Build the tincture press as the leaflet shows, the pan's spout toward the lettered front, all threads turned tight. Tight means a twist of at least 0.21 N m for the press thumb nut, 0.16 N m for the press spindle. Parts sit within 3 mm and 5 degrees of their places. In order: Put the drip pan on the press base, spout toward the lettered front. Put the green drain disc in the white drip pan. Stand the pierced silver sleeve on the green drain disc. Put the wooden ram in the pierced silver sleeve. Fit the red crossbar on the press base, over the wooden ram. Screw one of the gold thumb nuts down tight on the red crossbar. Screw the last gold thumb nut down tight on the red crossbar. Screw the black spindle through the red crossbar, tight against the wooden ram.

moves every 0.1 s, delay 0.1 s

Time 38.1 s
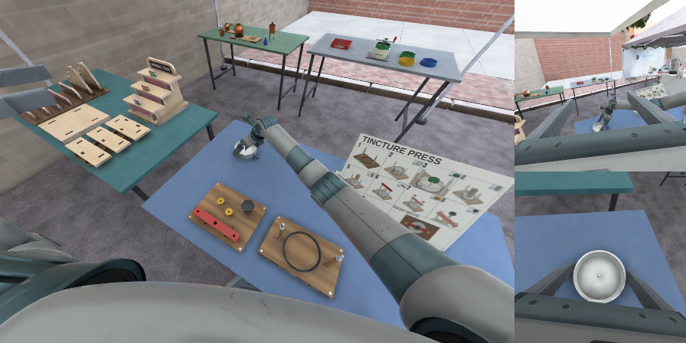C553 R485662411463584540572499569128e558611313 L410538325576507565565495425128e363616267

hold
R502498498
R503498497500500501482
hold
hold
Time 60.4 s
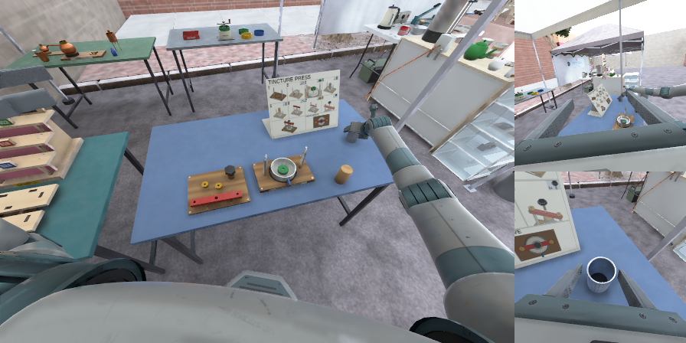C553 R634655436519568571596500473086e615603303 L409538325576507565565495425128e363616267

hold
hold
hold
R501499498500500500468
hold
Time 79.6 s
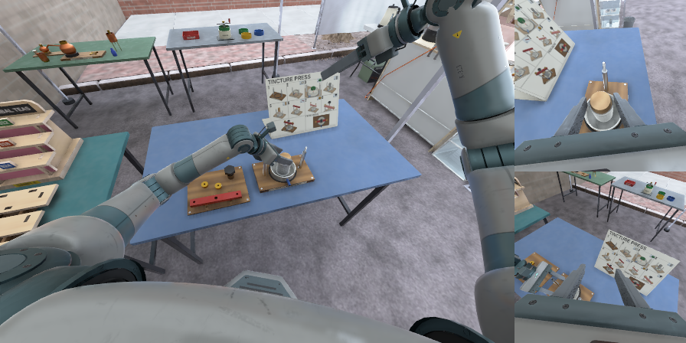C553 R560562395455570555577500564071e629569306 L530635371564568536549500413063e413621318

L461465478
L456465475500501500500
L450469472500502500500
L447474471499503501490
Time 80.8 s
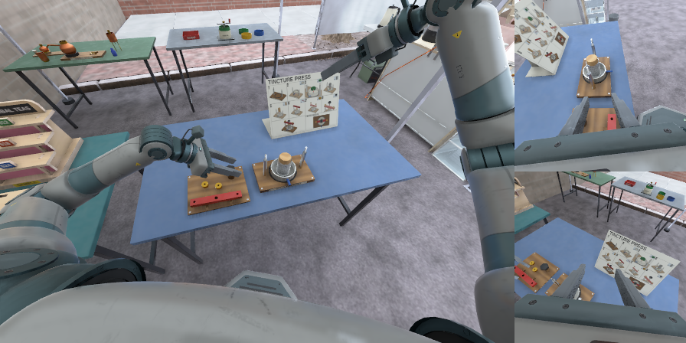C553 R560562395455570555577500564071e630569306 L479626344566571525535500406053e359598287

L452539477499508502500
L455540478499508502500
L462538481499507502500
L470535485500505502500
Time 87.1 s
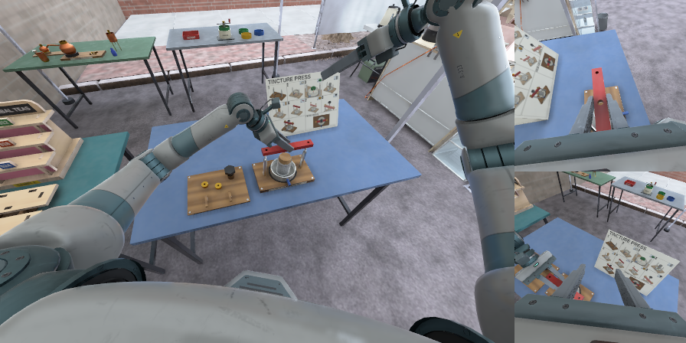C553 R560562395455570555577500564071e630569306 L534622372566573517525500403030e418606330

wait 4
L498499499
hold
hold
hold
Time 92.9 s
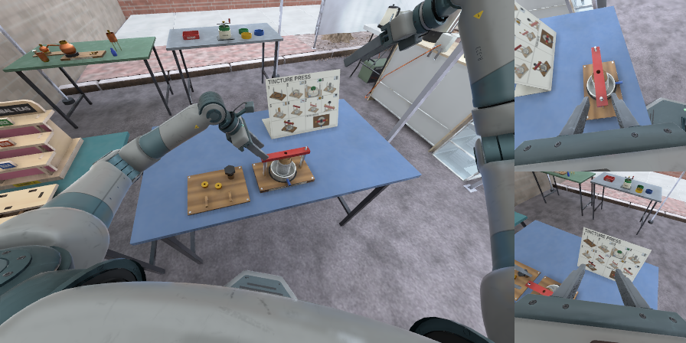C553 R586560412463571560586501551071e631563306 L502625364552584514526500403052e394599324

R522508514 L428517484495500519500
R510504506 L429520484495500519500
L429521484495500519500
R500499499 L430524484495500519500
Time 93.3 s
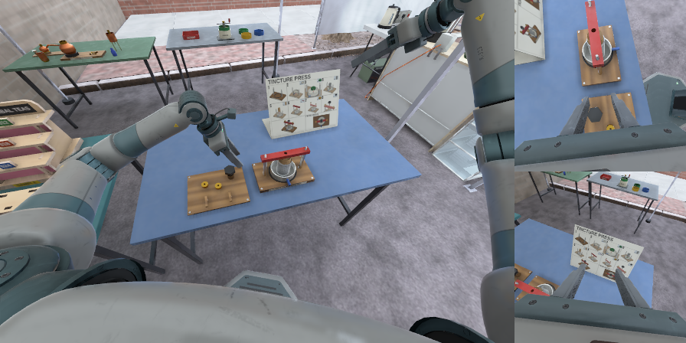C553 R592562416464571561586500551071e631562306 L477632359532594509525500403052e382593319

L432526484495500519500
L435531485495500519500
L439535487495500518500
L449537489496500514500
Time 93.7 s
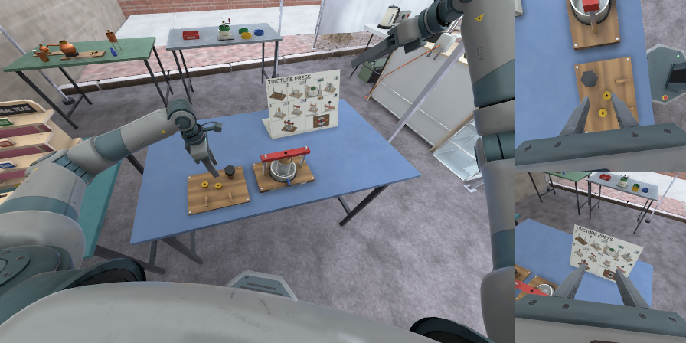C553 R592562416464571561586500551071e631562306 L454642354511599503525500403052e373590312

L461537491497500511500
L476531494
L488523497499500504500
L495515498500500502500
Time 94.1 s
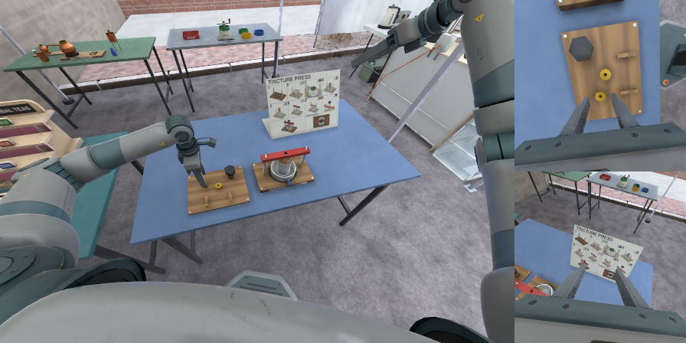C553 R592562416464571561586500551071e631562306 L444654352501600500525500403052e370592308

L499509499
hold
hold
hold
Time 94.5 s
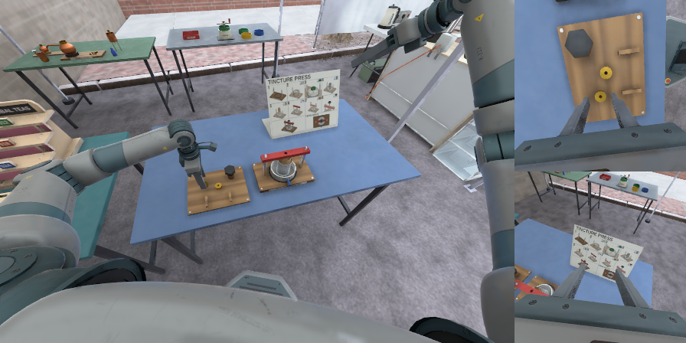C553 R592562416464571561586500551071e631562306 L443657352500600500525500403052e371593308

hold
hold
R501499499 L501499499
R502499498
L501499499
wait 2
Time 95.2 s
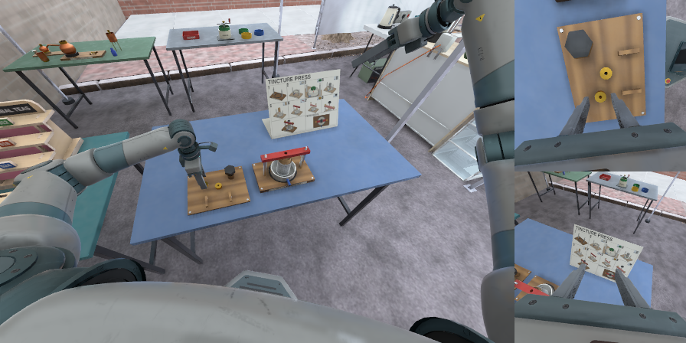C553 R592562416464571561586500551071e631562306 L444657352500600500525500403052e371593308

hold
L501506499
L501512498
L501516498
L500514499
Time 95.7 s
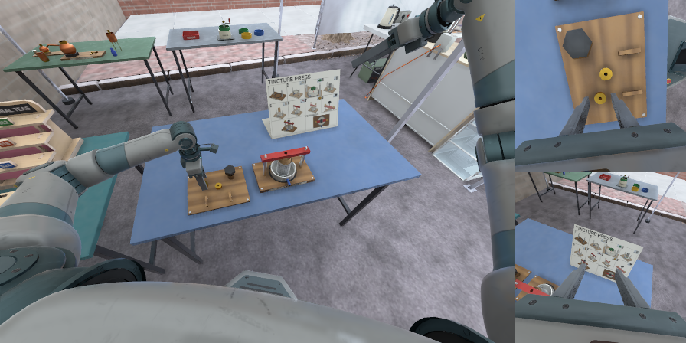C553 R592562416464571561586500551071e631562306 L444660351500600500525500403052e371595307

L500511500
L500507499
L500504499
hold
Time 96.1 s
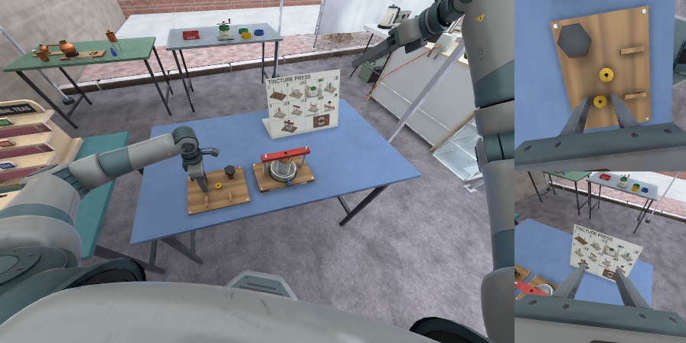C553 R592562416464571561586500551071e631562306 L444663352500600500525500403052e371596307

hold
hold
L500499499500500500472
hold
hold
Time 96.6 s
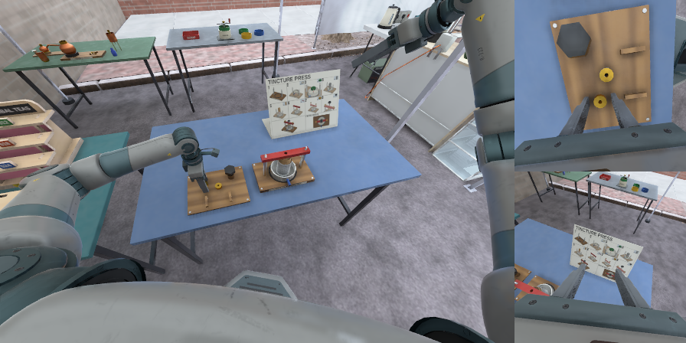C553 R592562416464571561586500551071e631562306 L444664352500600500525500403028e371596307

hold
L500497499
L500491499500500500493
L503482499500499500504
L514473497500492500500
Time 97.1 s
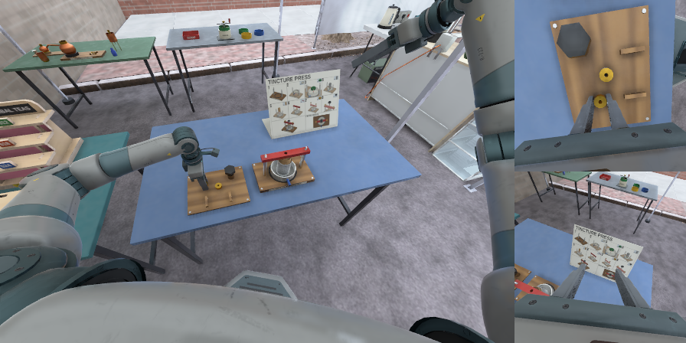C553 R592562416464571561586500551071e631562306 L444662352500600500525500403028e371595307

L528466494500484500500
L543465492500475500500
L554467490500469500500e539498536
L560471489500465500500e542487542
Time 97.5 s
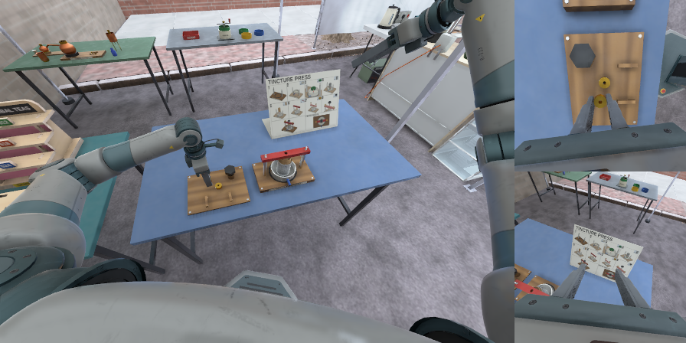C553 R592562416464571561586500551071e631562306 L454651350500600500545500411028e380596315

L562474489500463500500e545475546
L563476490500462500500e548474544
L563477492500462500500e553472542
L563477495500461499500e557474537
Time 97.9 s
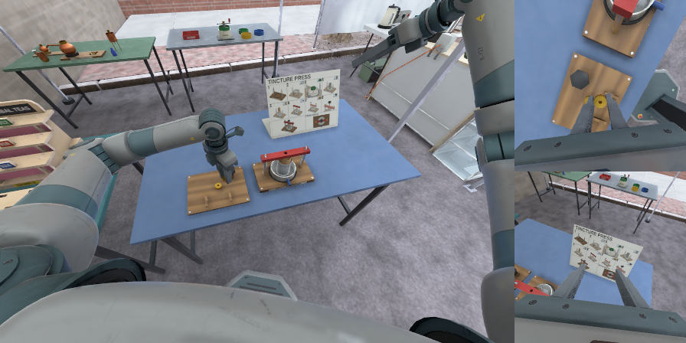C553 R592562416464571561586500551071e631562306 L476642347500600500579501439028e397587331

L563477499500461499500e558472534
L563477503500460499500e560479528
L563477509500460500500e562476525
R499498499 L561477514500459500500e562474521
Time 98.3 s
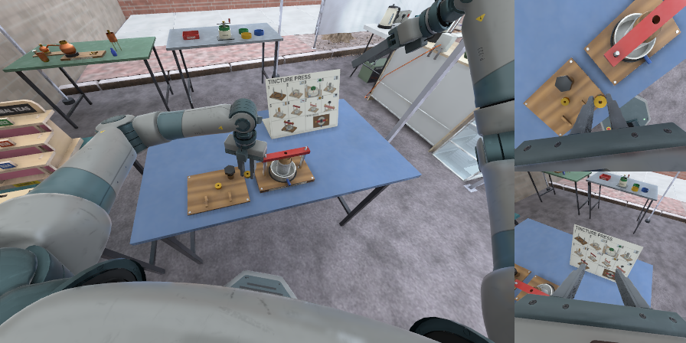C553 R592562416464571561586500551071e631562306 L498635347500600500598500482028e417578342

L560477519500460499500e560477516
L558477524501460499500
L556477527501461499500
L554478531501461500500
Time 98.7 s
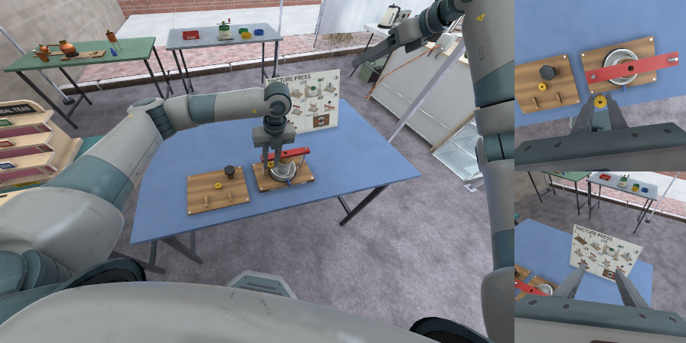C553 R592562416464571561586500551071e631562306 L519627354499600499595501530028e438571347

L553479534501462499500
L552481537501462499500
L551485537502462499500
L546491533502465500500
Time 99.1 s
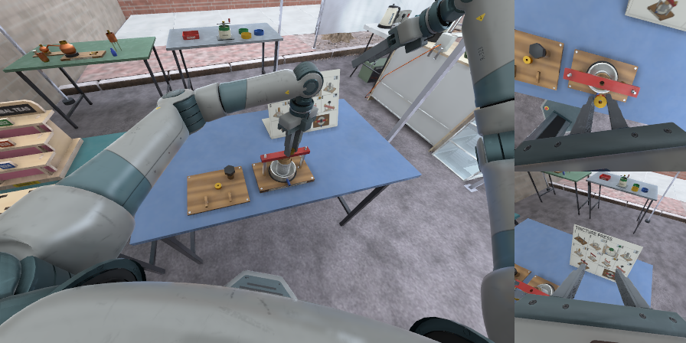C553 R592562416464571561586500551071e631562306 L538620367500600499571501570028e460565347

L539499528502471500500
L525507519502481500500
L513513511501489499500
L503513504
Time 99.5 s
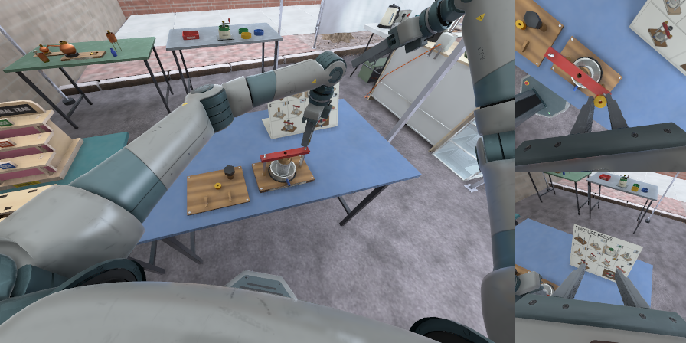C553 R592562416464571561586500551071e630562306 L551621376499600500545501589028e473564344

L499510501
hold
hold
hold
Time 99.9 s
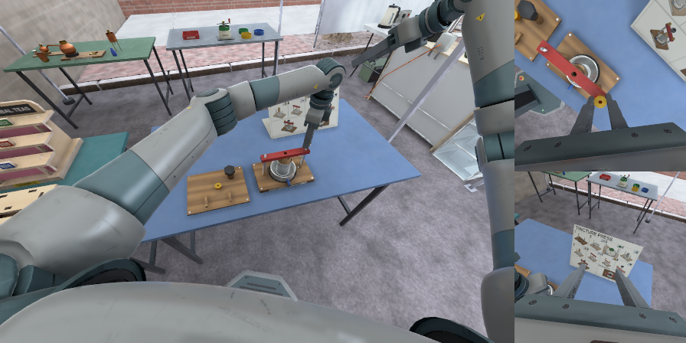C553 R592562416464571561586500551071e631562306 L552624377500600500543500590028e474565344

hold
hold
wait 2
L498499498
L497499498
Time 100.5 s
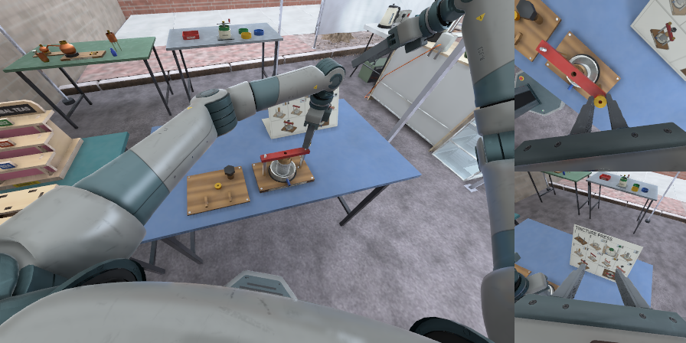C553 R592562416464571561586500551071e631562306 L552624377500600500543500590028e474565344

hold
hold
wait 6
L499500498
L499502498
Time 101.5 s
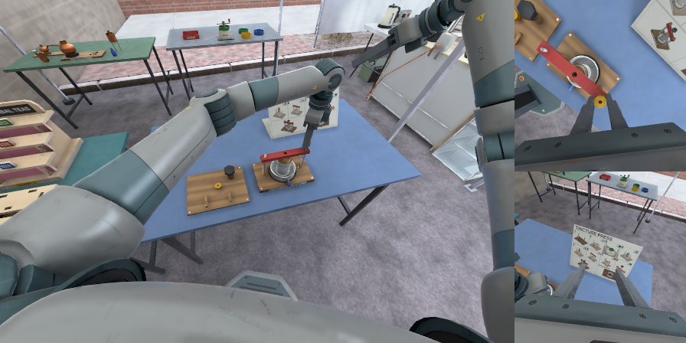C553 R592562416464571561586500551071e631562306 L552624377500600500543500590028e473565344

L500503498
L500504498
L500505498
L499505499
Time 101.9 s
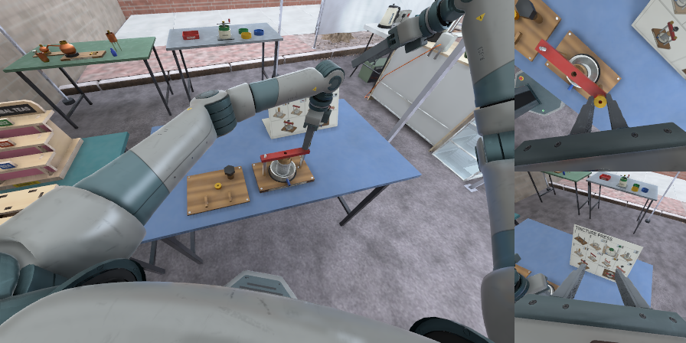C553 R592562416464571561586500551071e631562306 L552626376500600500543500590028e473566343

L498505499
L498505499
L499505499
L499504499
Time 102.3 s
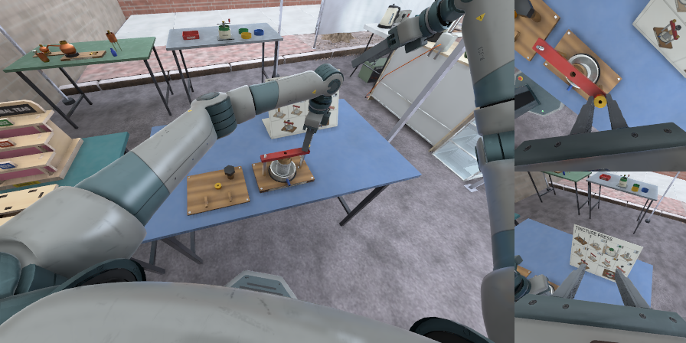C553 R592562416464571561586500551071e631562306 L552628376500600500543500590028e473568343

L499503498
L499502498
L499499499
hold
hold
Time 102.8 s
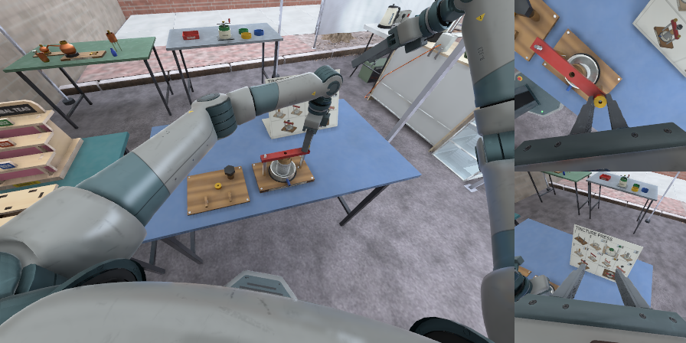C553 R592562416464571561586500551071e631562306 L552629376500600500543500590028e474568343

hold
L499499498
hold
L499499498500501500500
L499499498500516500500
L499499498501538500500
L499499498500556500500
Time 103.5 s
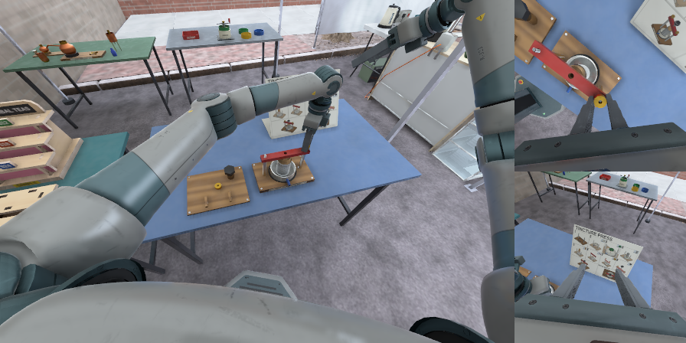C553 R592562416464571561586500551071e631562306 L552629376500600500558500582028e473567343

L499499498500564500500
L499499498500566500500
L499499498500566500500
L499499498500566500500
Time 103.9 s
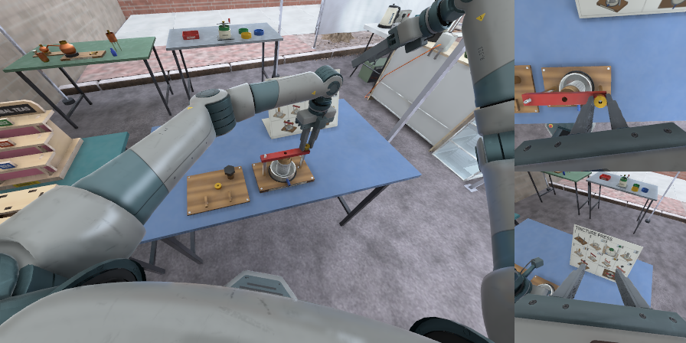C553 R592562416464571561586500551071e631562306 L552629376500600500598500518028e473565344

L498499498500566500500
L498499498500567500500
L498499498500567500500
L498499498500567500500
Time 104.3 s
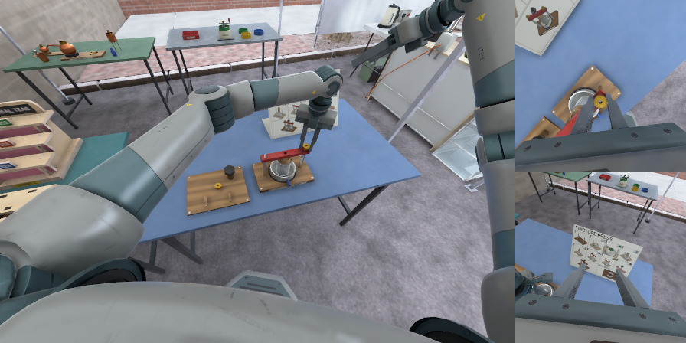C553 R592562416464571561586500551071e630562305 L552629376500600500581500442028e472563344

L498499498500566500500
L498499498500566500500
L498499498500566500500
L498499499500567500500
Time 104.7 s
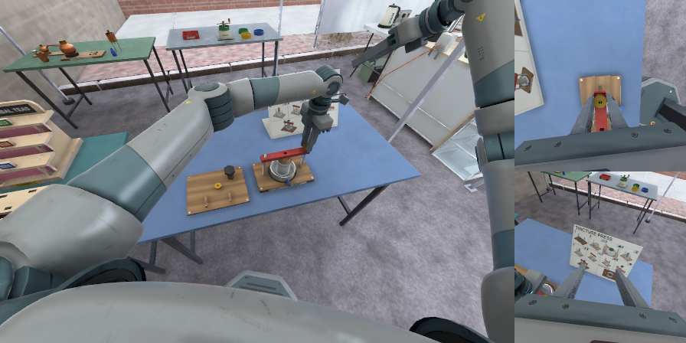C553 R592562416464571561586500551071e630562306 L552629376500600500515500401028e472561344

L498499499501567500500
L498499499501566500500
L498499499501566500500
L498499499500566500500
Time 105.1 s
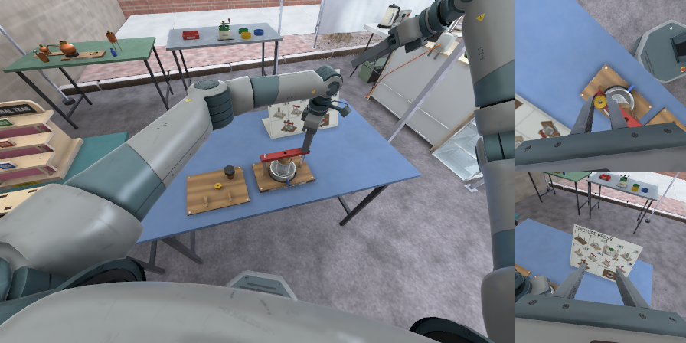C553 R592562416464571561586500551071e630562306 L552629376500600500439500421028e472560344

L498499499501566500500
L499499499501565500500
L499499499501565500500
L499499499500566500500
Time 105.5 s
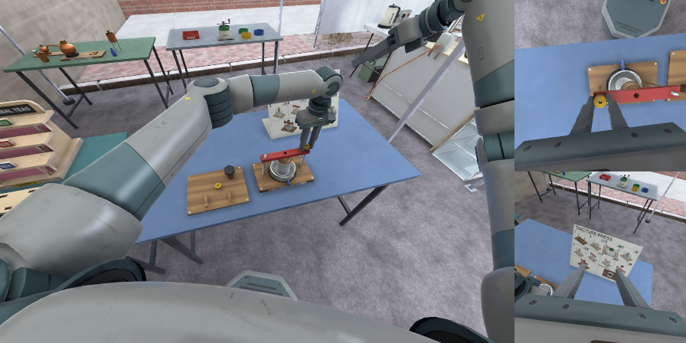C553 R592562416464571561586500551071e631562306 L552629376500600500401500488028e472559345

L499499499500566500500
L499499499501566500500
L499499499501565500500
L499499499500550500500
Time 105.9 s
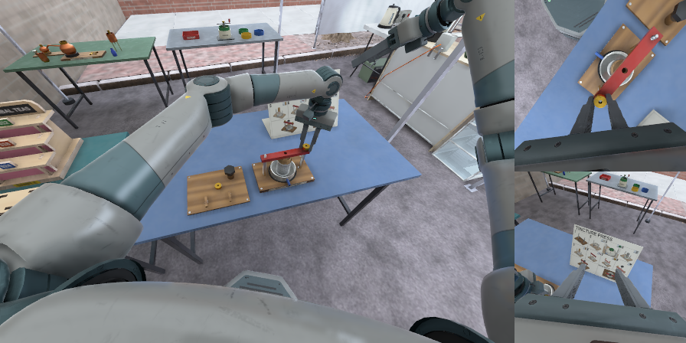C553 R592562416464571561586500551071e631562306 L552629376500600500423500563028e472558345

L499499499500528500500
hold
hold
hold
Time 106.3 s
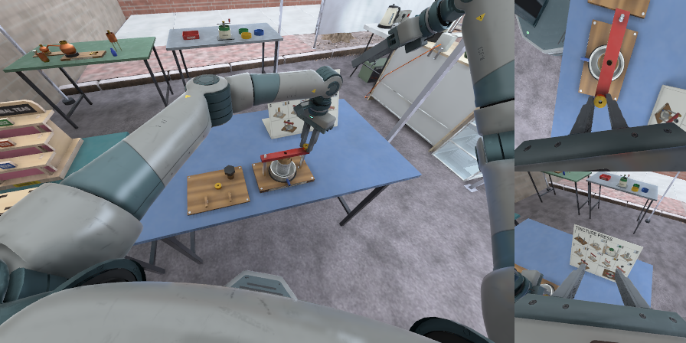C553 R592562416464571561586500551071e631562306 L552629376500600500440500580028e473558345

L499499499501500500511
hold
hold
L498499499500484500500
L498499499500462500500e503508498
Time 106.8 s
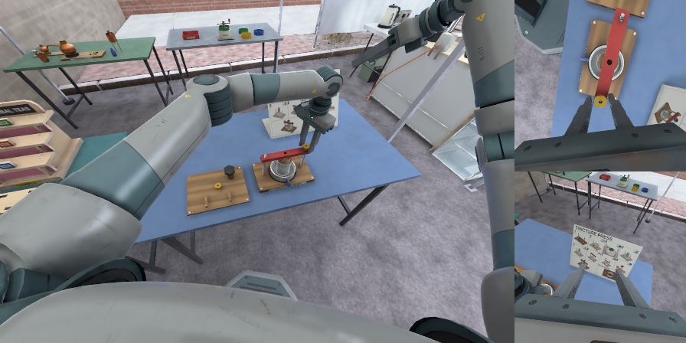C553 R592562416464571561586500551071e630562306 L552629376500600501440499580039e472558345

L498499499500443500500
L499499498500435499500
L499498499500433499500
L499499499500432499500
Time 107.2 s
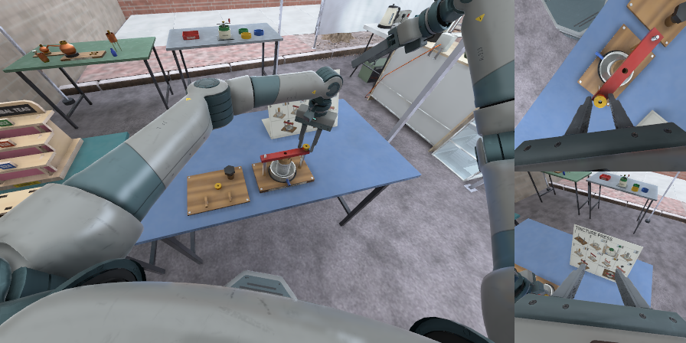C553 R592562416464571561586500551071e631562306 L552629376500600500404500526039e472560345

L499499499500432500500
L499499499500432500500
L499499499500432500500
L499499499500432499500
